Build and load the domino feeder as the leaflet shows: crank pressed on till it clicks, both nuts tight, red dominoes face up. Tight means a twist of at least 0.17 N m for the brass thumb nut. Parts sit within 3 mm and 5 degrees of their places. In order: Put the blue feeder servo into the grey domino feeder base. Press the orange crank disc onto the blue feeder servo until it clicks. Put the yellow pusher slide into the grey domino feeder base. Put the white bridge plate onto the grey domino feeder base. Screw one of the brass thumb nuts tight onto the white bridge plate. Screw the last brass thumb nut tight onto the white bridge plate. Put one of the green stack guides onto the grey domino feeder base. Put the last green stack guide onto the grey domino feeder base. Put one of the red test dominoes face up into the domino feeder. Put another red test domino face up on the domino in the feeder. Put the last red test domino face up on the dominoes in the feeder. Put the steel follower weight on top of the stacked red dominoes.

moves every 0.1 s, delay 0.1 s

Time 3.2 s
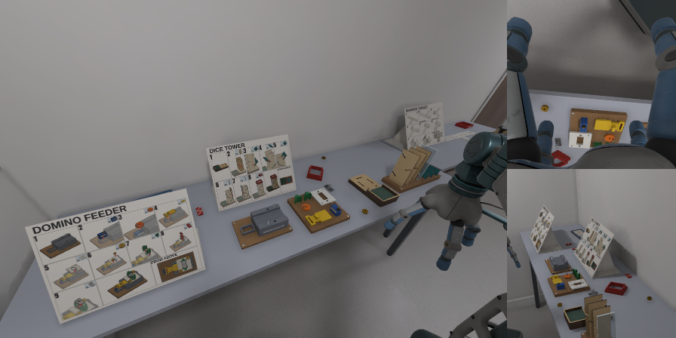C536 R622614333500600500404500529160t500407658i593500658m500593658r407500658e589554269

hold
Ri503500499r497500499
Ri511500495r489500495
Ri518500490r482500490
Ri522500486r478500486
Ri515500490r485500490
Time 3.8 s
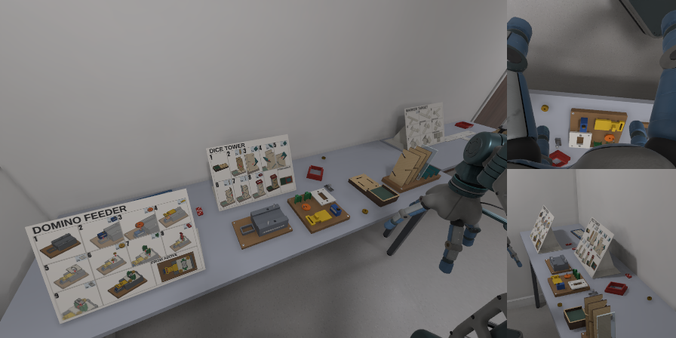C536 R622614333500600500404500529160t500407658i606500651m500593658r394500651e589554269

Ri512500491r488500491
Ri508500494r492500494
Ri506500495r494500495
Rt500501500i504500496m500499500r496500496
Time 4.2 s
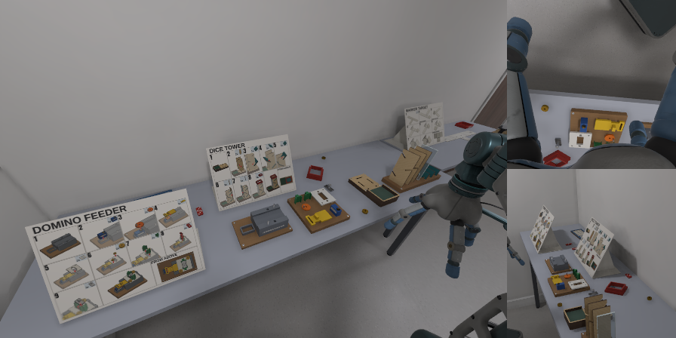C536 R622614333500600500404500529160t500407658i621500641m500593658r379500641e589554269

R498503506500502500500t500512500m500488500
R494507515500504500500
R490512524500512500500t500511499m500489499
R487515531501523500500t500511499m500490499
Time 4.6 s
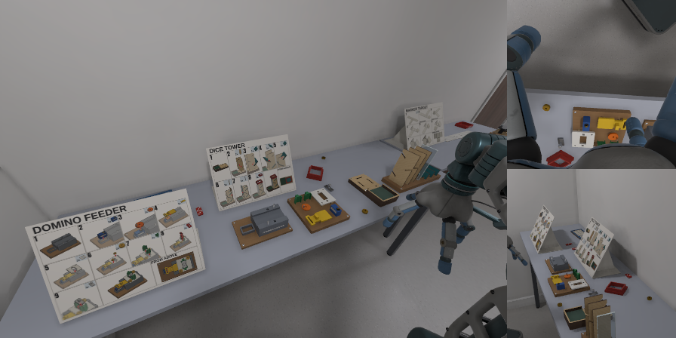C536 R620616337500600500406500533146t500418658i624500638m500583658r376500638e589554271

R485516533501531499500t500512500m500489500
R485516533501535499500t500513500m500488500
R486515531501537499500t500513500m500488500
R488514530501539499500t500512500m500488500
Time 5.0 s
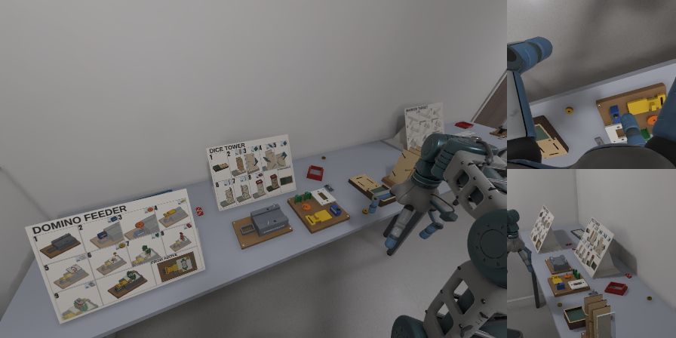C536 R614623351501600501432500573118t500433657i624500638m500570658r376500638e588555282

R488514529501539499500t500512500m500488500
R488514528501540499500t500512500m500488500
R488513527501540499500t500512500m500488500
R488513528501540499500t500512500m500488500
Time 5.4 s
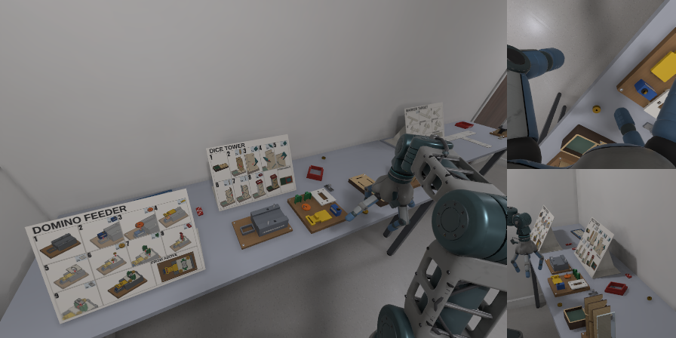C536 R609629363503600500485500599089t500448657i624500638m500556658r376500638e585557294

R488513528500540499500t500512500m500488500
R489513528500540499500t500512500m500488500
R488514529500539498500t500512500m500488500
R487514530500539499500t500505500m500487500
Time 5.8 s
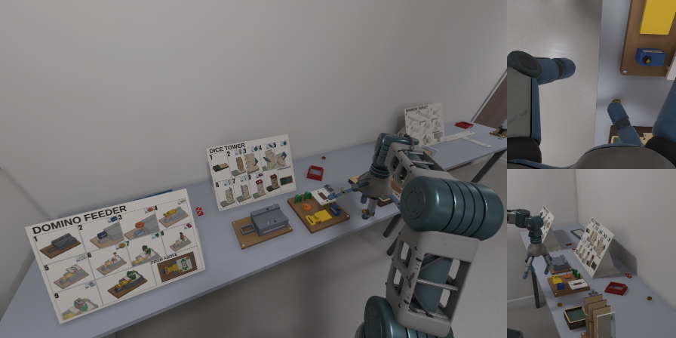C536 R604634375504600498544501590059t500463658i624500638m500542658r376500638e581560307

R486515531500538499500t500505500m500493500
R487516533500536499500m500494500
R486519535500531499500t500503499m500496499
R486522535500523499500t500507497i499500502m500489496r501500502
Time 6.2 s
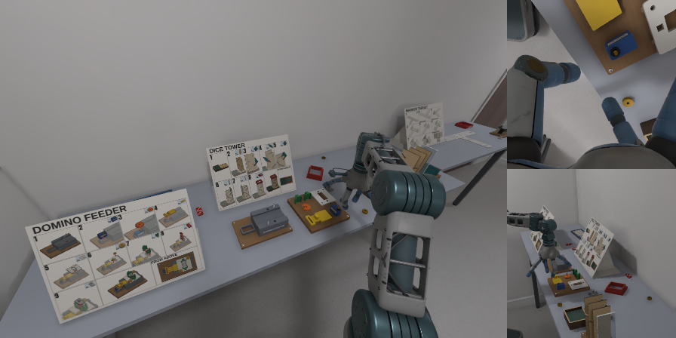C536 R598641389503600494585501553043t500470657i624500638m500532658r376500638e578568322

R489523527501514499500t500503499i500500501m500496498r500500501
R494522514t500504499i498500502m500493498r502500502
R499515505501501500500t500496502i500500499m500504502r499500500
R500507501i501500499
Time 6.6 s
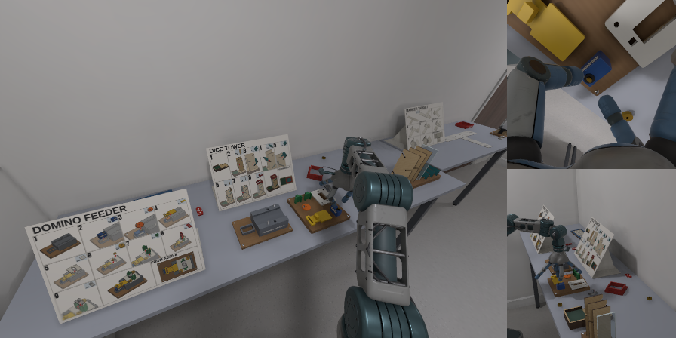C536 R594651398503600494593500537031t500474656i623500639m500525655r377500639e575577333

hold
R500499500
hold
hold
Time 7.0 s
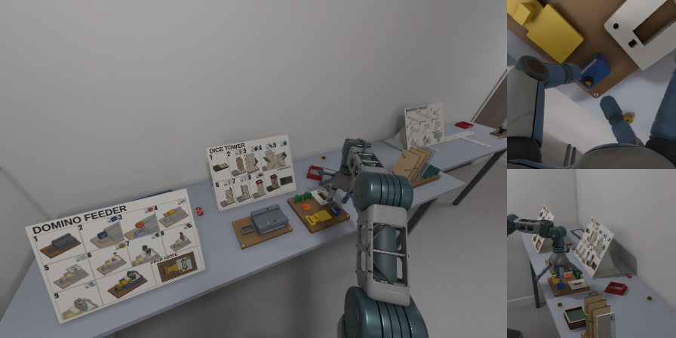C536 R594652399503600494593500537040t500470657i624500638m500529657r376500638e575577333

R500504500500499500500
R500511501
R500516501500499500500
R500517500
R500514500
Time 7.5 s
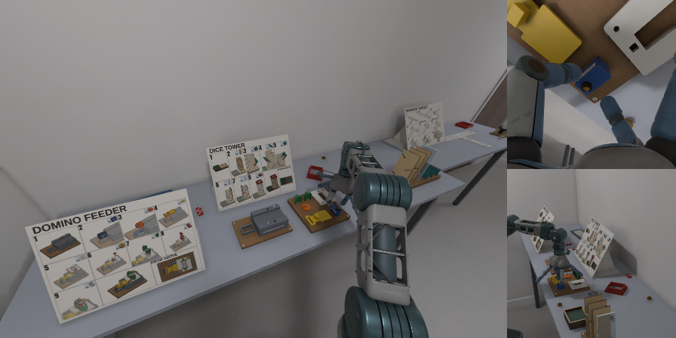C536 R594656399503600494592500538040t500470657i624500638m500529657r376500638e576578334

R500510500e505504500
R500506500e505503499
Re502501500
hold
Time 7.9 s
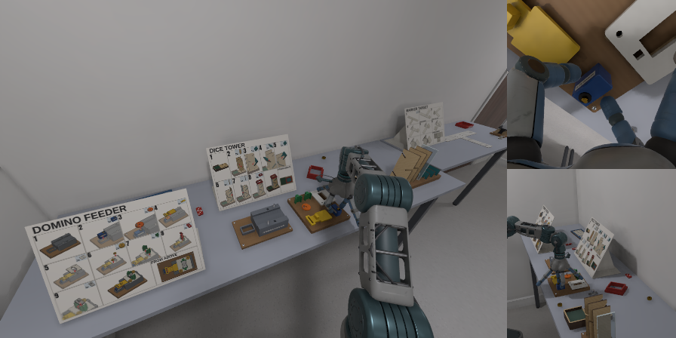C536 R594660399503600494592500539040t500470657i624500638m500529657r376500638e577579334

hold
hold
hold
Rt500505500m500496500
R500500500
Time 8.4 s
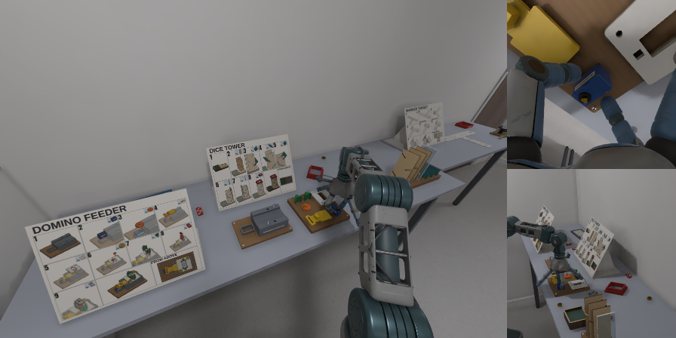C536 R594660399503600494592500539040t500470657i624500638m500529657r376500638e577579334

Rt500505500m500496500
Rt500505500m500496500
Rt500505500m500496500
R500498500t500505500m500496500
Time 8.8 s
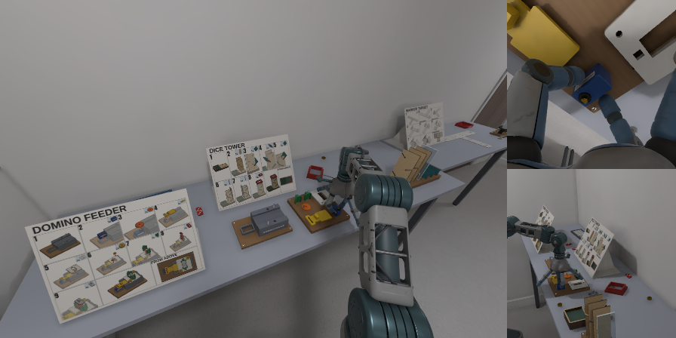C536 R594660399503600494592500539030t500476658i624500638m500525657r376500638e577579334

R499489500t500505500m500496500
R497480499500499500500t500505500m500495500
R489475497500496500500t500503498i499500501m500496498
R477475495500493500500t500506496i495500505m500488494r503500503
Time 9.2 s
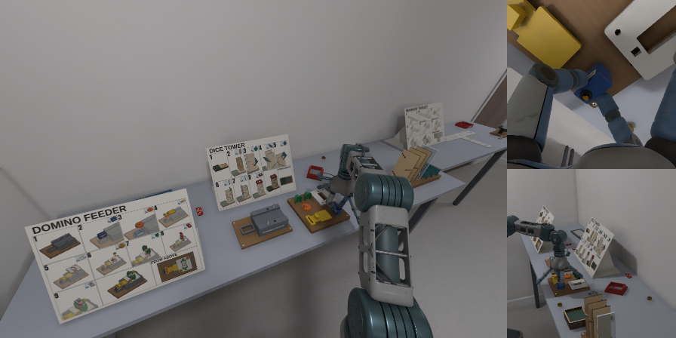C536 R594656399503600494592500539022t500481658i624500638m500522658r376500638e576578333

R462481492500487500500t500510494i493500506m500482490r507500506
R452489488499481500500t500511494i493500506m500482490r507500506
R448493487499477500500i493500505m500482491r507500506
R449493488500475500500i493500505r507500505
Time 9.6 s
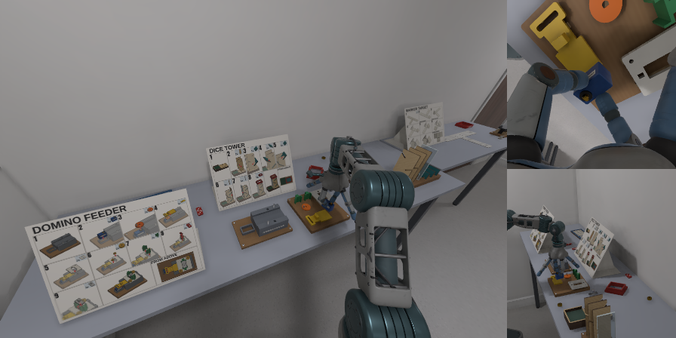C536 R579648396504600495583500556019t500482657i619500643m500521657r381500643e569571328

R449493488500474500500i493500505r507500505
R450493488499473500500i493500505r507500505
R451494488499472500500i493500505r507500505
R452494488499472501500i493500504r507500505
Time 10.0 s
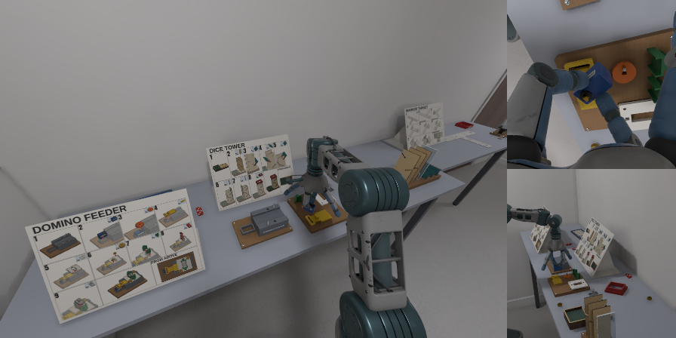C536 R557645390506600497556499583019t500482656i610500649m500521657r389500648e559566322

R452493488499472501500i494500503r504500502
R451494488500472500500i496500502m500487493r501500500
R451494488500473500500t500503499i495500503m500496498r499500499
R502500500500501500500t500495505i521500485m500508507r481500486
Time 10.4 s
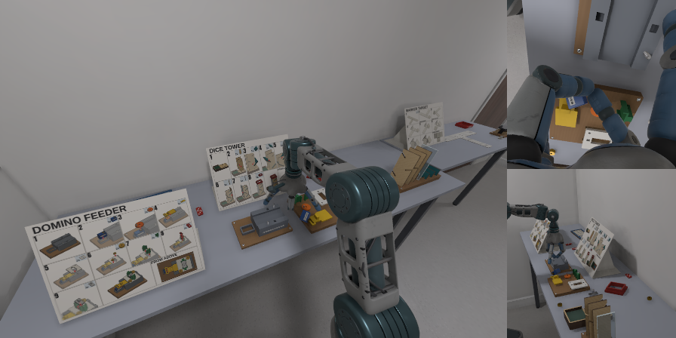C536 R536643385506600499516500599000t500491652i603500653m500507650r395500652e551563318

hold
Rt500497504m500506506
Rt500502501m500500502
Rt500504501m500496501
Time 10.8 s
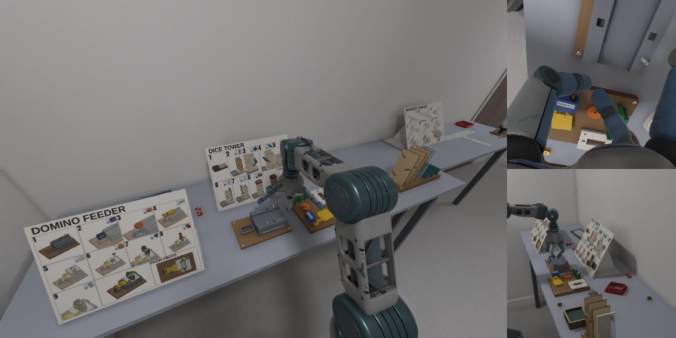C536 R536643385506600499517500599008t500486657i621500641m500514657r378500640e550563318

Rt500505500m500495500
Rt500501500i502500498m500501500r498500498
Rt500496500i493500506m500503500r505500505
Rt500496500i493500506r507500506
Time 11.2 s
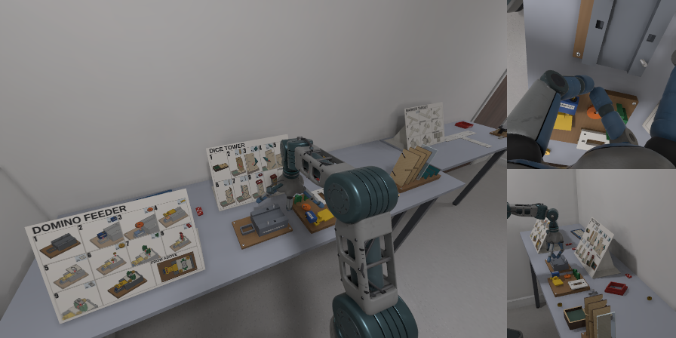C536 R537643385506600499517500599000t500491658i624500638m500510658r376500638e551563318

Rt500496500m500503500
Rt500496499i493500505m500503500r507500505
Rt500496499i493500505m500503500r507500505
Rt500496499i493500505m500503500r507500505
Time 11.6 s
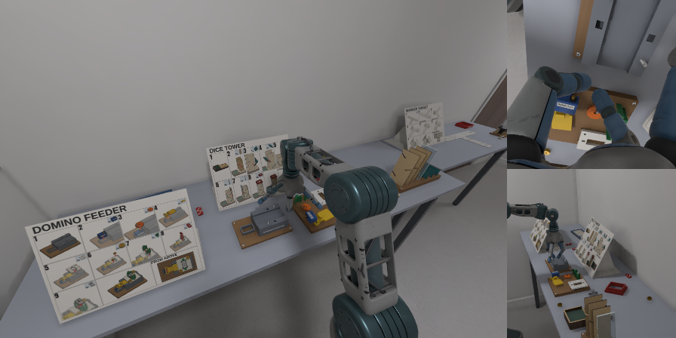C536 R537643385506600499517500599010t500486657i617500644m500514658r384500645e551563318

Rt500496499i493500505m500503500r507500505
Rt500496499i493500505m500503500r507500505
Rt500496499i493500505m500503500r507500505
Rt500494500i492500504m500503500r508500504
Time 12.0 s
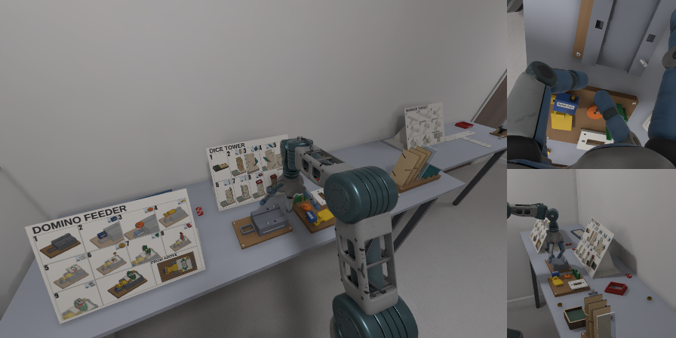C536 R537643385506600499517500599018t500481656i608500650m500518658r392500651e551563318

Rt500493501i492500504m500503500r508500504
Rt500492501i492500504m500503500r508500504
Rt500488502i489500505m500504500r511500505
R505499500500499498500t500488501i489500505m500504499r511500505
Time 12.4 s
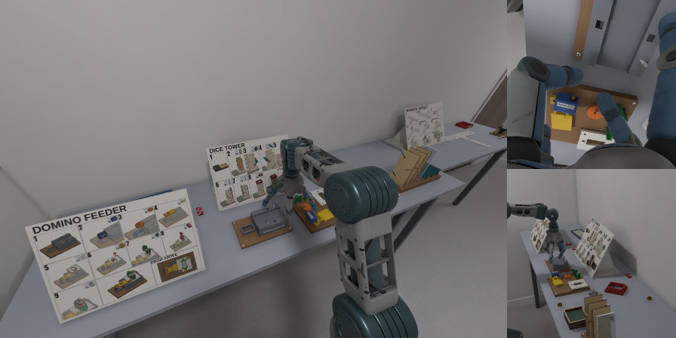C536 R537643385506600499517500599029t500473656i599500656m500521658r401500656e551563318

R511498500499496496500i489500504m500504500r511500504
R517499501499491490500i489500504m500504499r511500504
R523501501499485482500i488500504m500505499r512500504
R525503499500480476500i488500503m500505499r512500503
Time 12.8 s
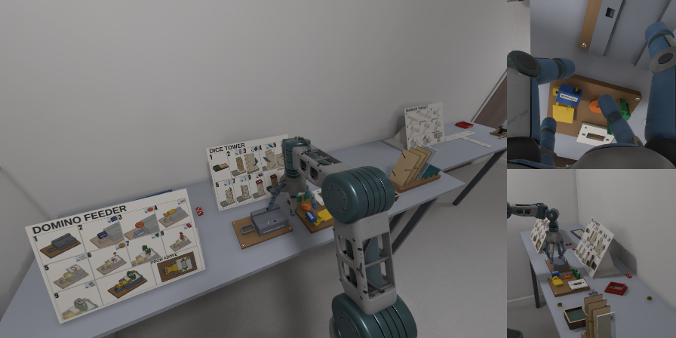C536 R541642386513599499511499599045t500461657i586500661m500526657r414500661e548564319

R528503497502477471500i488500503m500506500r512500503
R530504496503477471500i488500502m500508501r512500502
R527505498504480475500i488500502m500508501r512500502
R521510499504486483500i488500502m500506501r512500502
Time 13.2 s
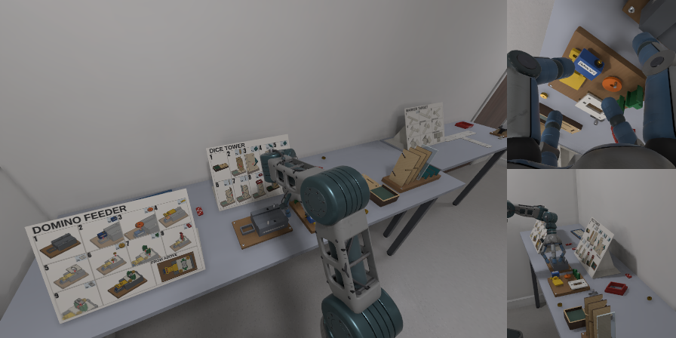C536 R554643386546588511478499598052t500461657i572500665m500532657r428500665e539564318

R512515499503493491500i488500501r510500501
R505514499501498496500i488500501
R501508500i490500500m500501500r504500500
Ri491500500r504500500
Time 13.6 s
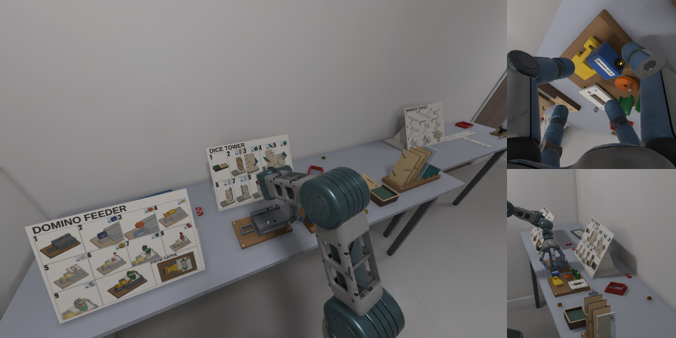C536 R560648385558579521466500594058t500461657i558500666m500538657r440500666e538564317

hold
Ri495500499r503500499
R500501500500499500500i496500499r502500499
R500504500i497500499r503500499
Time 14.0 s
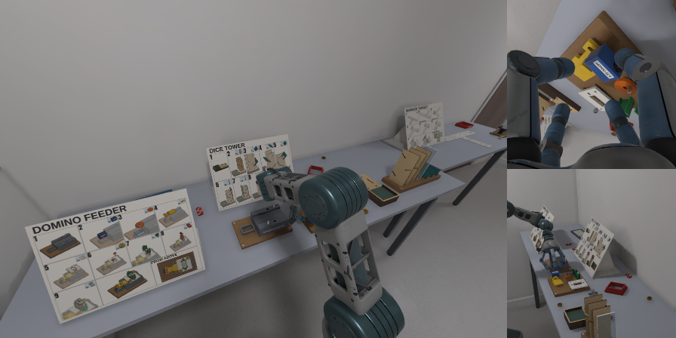C536 R560649386558579521466500594059t500461657i549500666m500539657r444500666e538564317

R500506500500499500500i496500499r504500499
R500507500500498500500i496500499r505500499
R500506500i496500499r505500499
R500505500500499500500i496500499r505500499
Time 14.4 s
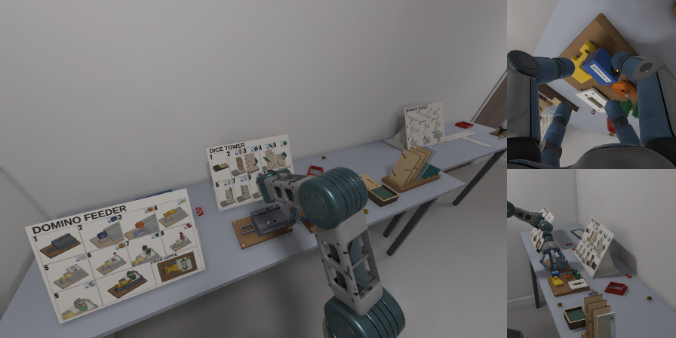C536 R560651386557579522464500593059t500461657i545500665m500539657r448500665e538564317

R500505500500499500500i496500499r505500499
Rr504500499
R500501500i497500499r504500499
Ri497500499r504500499
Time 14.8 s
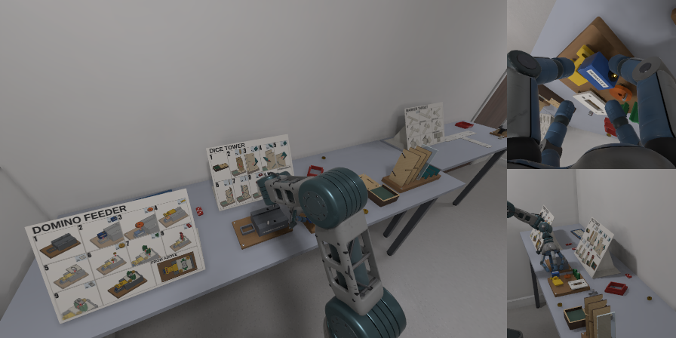C536 R560653386557579523462500593059t500461657i541500664m500539657r454500664e538565317

Ri497500499r504500499
Ri497500499r503500499
Ri497500499r503500499
R500502499i497500498r503500499
R501505499500502500500r503500499
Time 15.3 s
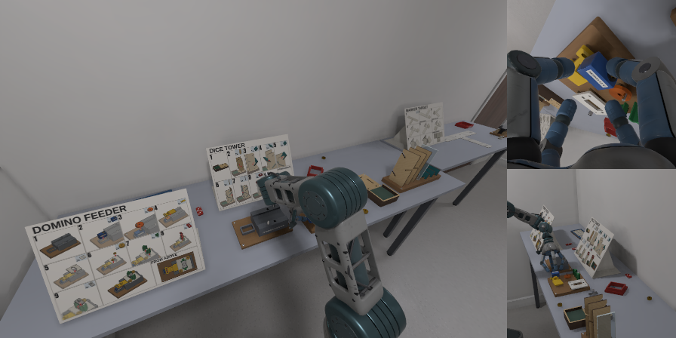C536 R560653386557579523462500593059t500461657i537500662m500539657r458500662e538565317

R501507499500503500500i498500498r503500498
R500508500i497500498
R500509500i496500498r503500498
R501509499i496500498r503500498
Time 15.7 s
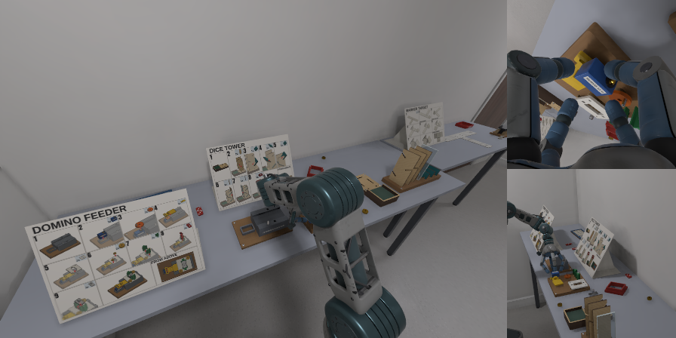C536 R560656385558579522465500594059t500461657i533500660m500539657r462500661e537566319

R501507500i496500498r504500498
R500504500r504500498
R499502500
hold
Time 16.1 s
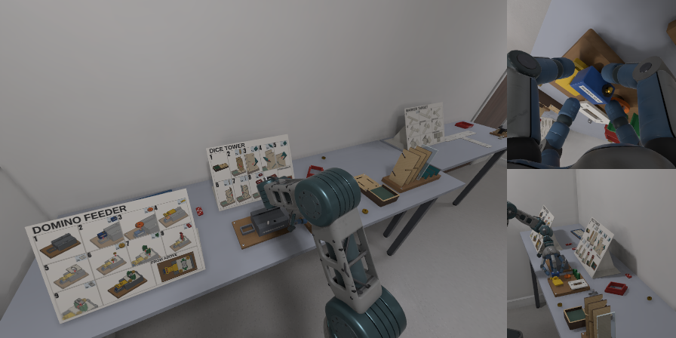C536 R560659385558579522465500594059t500461657i529500658m500539657r466500658e537567320

R500500500
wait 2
R500500502
R500500503
hold
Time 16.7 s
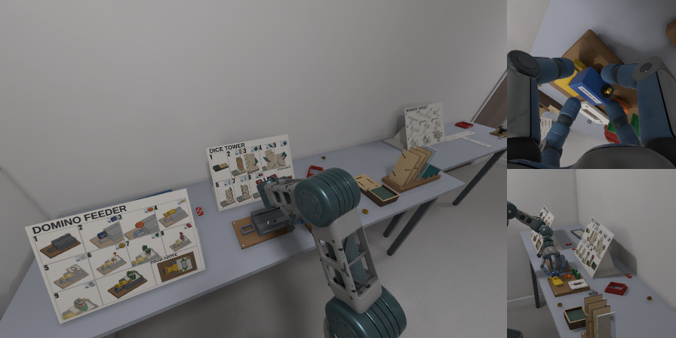C536 R560659386558579522465500594059t500461657i529500658m500539657r467500658e537567320

hold
R500500500
hold
Rt500508501m500496501
Rt500506502
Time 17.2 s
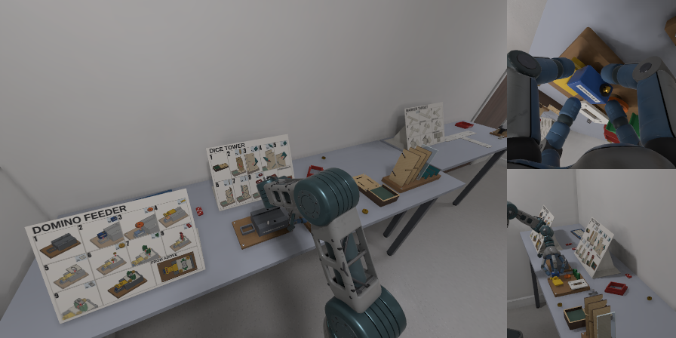C536 R560659386558579522465500594058t500461657i529500658m500539657r467500658e537567321

Rt500506502m500496501
Rt500506502m500496501
Rt500506502m500496501
Rt500506502m500496501
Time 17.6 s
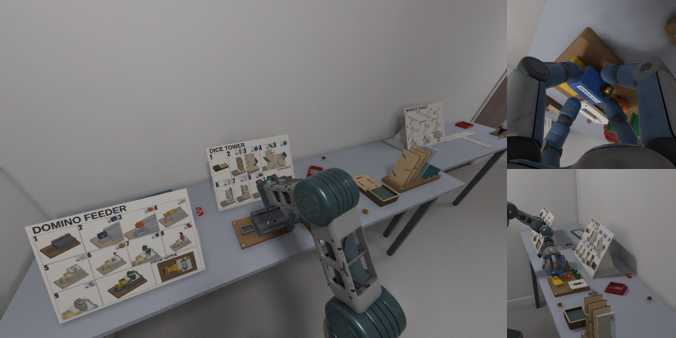C536 R560659386558579522465500594045t500470660i529500658m500534659r467500658e537567321

Rt500506501m500496501
Rt500506501
Rt500506501m500496501
Rt500509499
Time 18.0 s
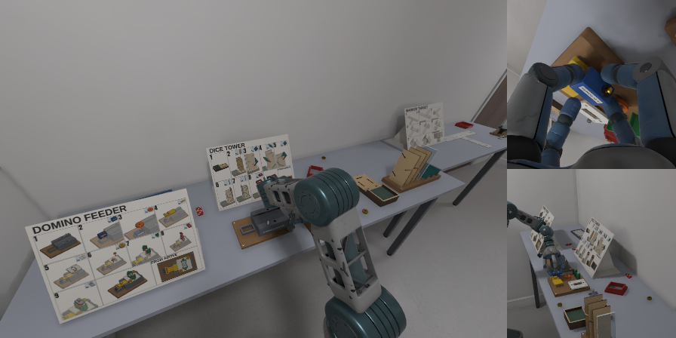C536 R560659386558579522465500594041t500473663i529500658m500534661r467500658e537567321

Rt500514496m500496501
Rt500519493
Rt500519492m500496501
hold
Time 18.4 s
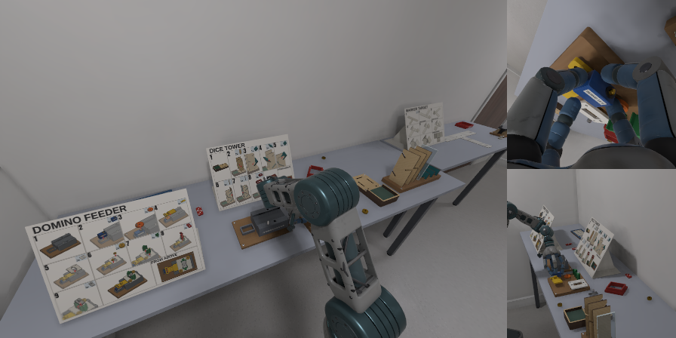C536 R560659386558579522465500594040t500482662i529500658m500541664r467500658e537567321

hold
hold
R500499500
R500497500
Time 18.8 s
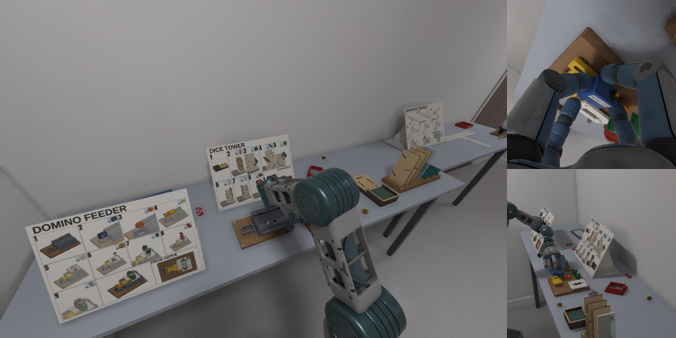C536 R560659386558579522465500594040t500487659i529500658m500546666r467500658e537567321

R500494500
R500492500
R500491500
R500491500
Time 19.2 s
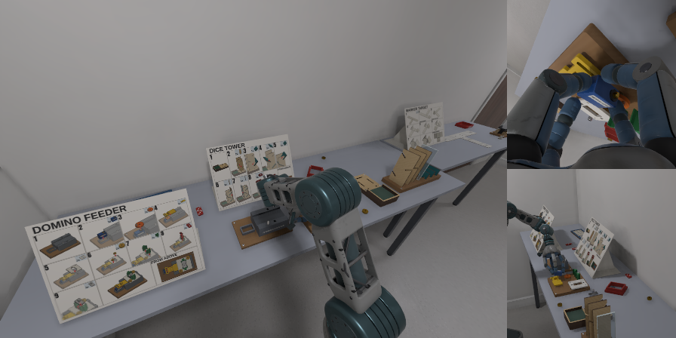C536 R560656386558579522465500594040t500487659i529500658m500546666r467500658e537567320

R500492500
R500495500
hold
R500499500
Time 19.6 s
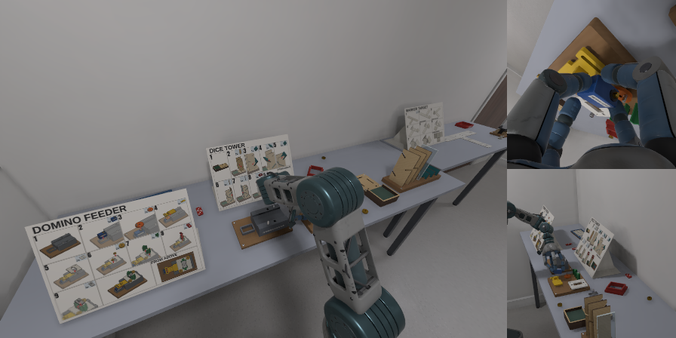C536 R560654386558579522465500594040t500487659i529500658m500546666r467500658e537566319

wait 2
R497490498
R492480495500501501500
R482473492501502506500
R474473488501503510500
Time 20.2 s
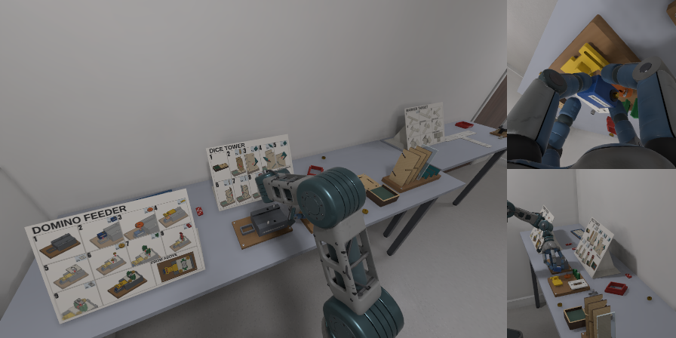C536 R559649385557579521465500594040t500487659i529500658m500546666r467500658e537564317

R469478486501504513500
R466485486501505515500
R465491486501505516500
R465494485502505518500
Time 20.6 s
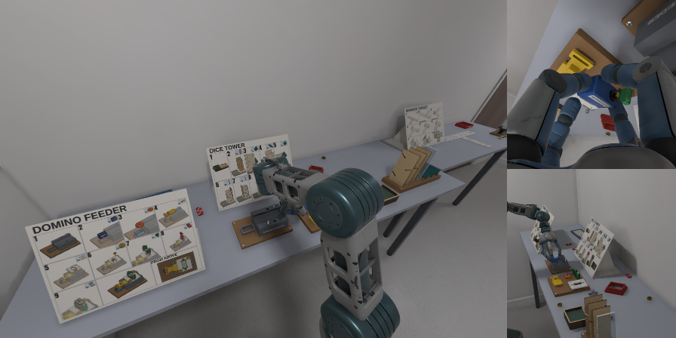C536 R546640380543588520471492595040t500487659i529500658m500546666r467500658e540559308

R466497485502506519500
R467498486501506520500
R466500486501506520500
R467501485502506521500
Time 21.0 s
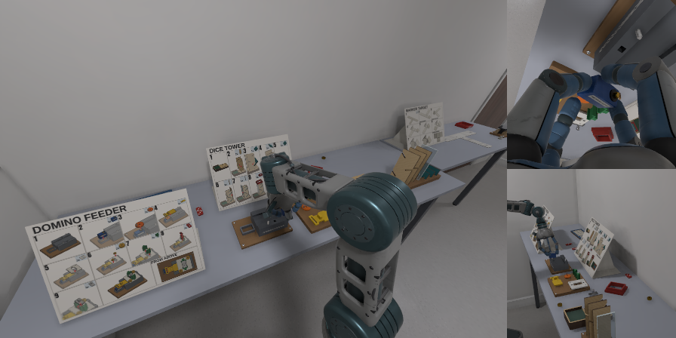C536 R530639374521596521482483597040t500487659i529500658m500546666r468500658e547556301

R467501485502505521500
R467502485502505521500
R466503485501506521500
R466504484501506521500
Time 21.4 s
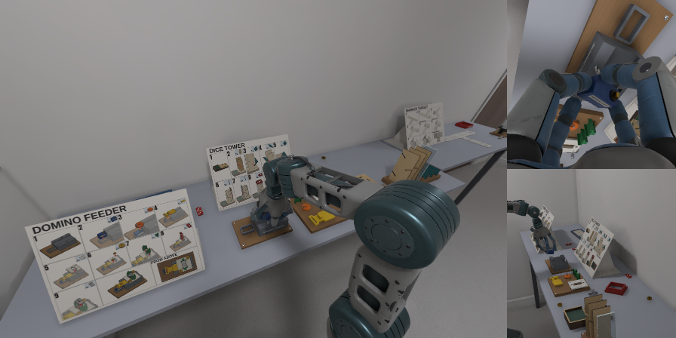C536 R515640368495597523496476597040t500487659i529500658m500546666r468500658e554554294

R466505484501505521500
R465507483502505520500
R465508483502505518500
R464510483501504517500
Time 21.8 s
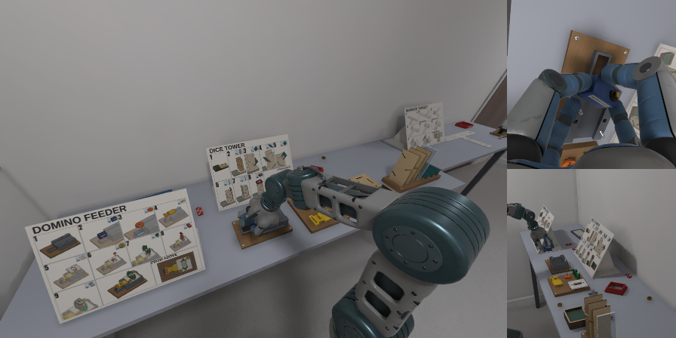C536 R500642361470591527511475596040t500487659i529500658m500546666r468500658e558554289

R464515483501504515500
R465521483501503512500
R469528485501502508500
R475534488
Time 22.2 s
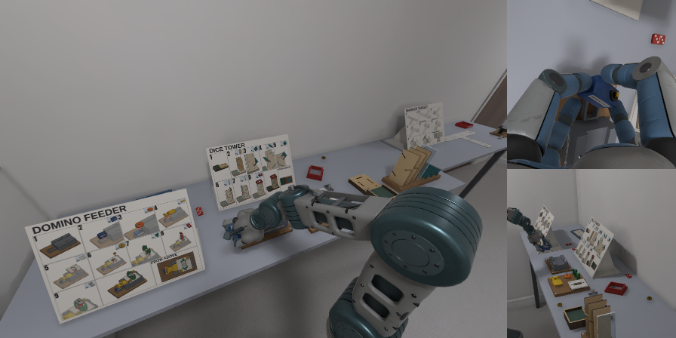C536 R484648354453583531522477595040t500487659i529500658m500546666r468500658e555554290

R485533493
R493526496
R499514498
hold
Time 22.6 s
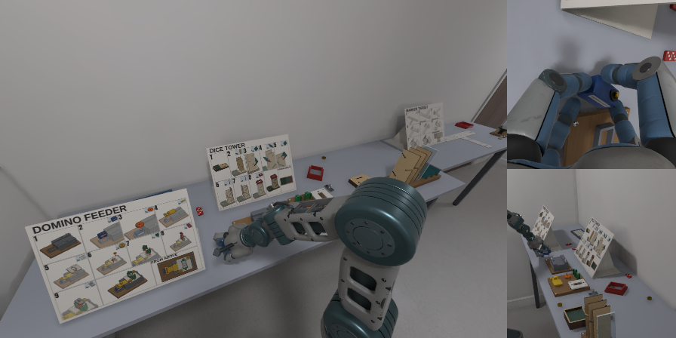C536 R477660351451581532523477594040t500487659i529500658m500546666r468500658e545555297

hold
R500500500
R500501500
R500502500499499500500
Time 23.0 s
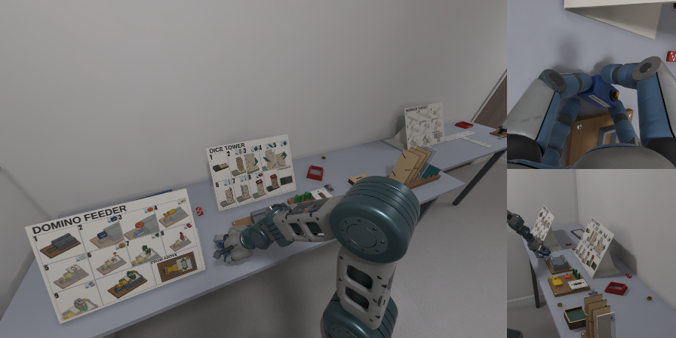C536 R477662351451581532524477594040t500487659i529500658m500546666r468500658e545555297

R500504500
R500506500
R500506500
R500504500
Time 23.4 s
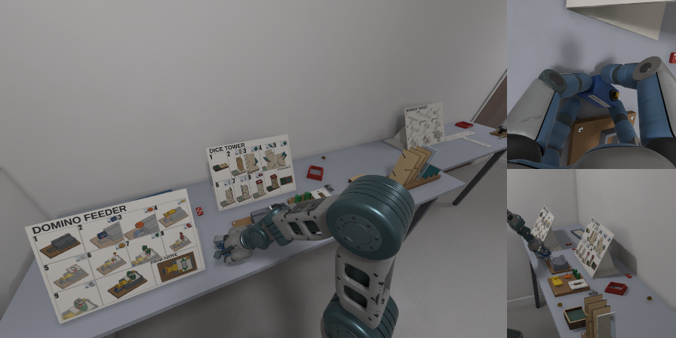C536 R477663351451582531523478595040t500487659i529500658m500546666r468500658e544556299

R500503500
R500502500
R500502500t500504497r499500500
Rt500507496r497500501
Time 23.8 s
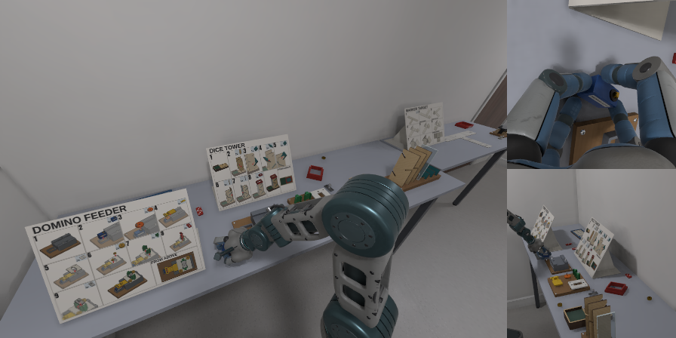C536 R476665351451581531523478595040t500487659i529500658m500546666r469500657e543556300

Rt500510494r495500502
Rt500514492m500487498r493500502
Rt500516491r492500502
Rt500500498m500507500r491500502
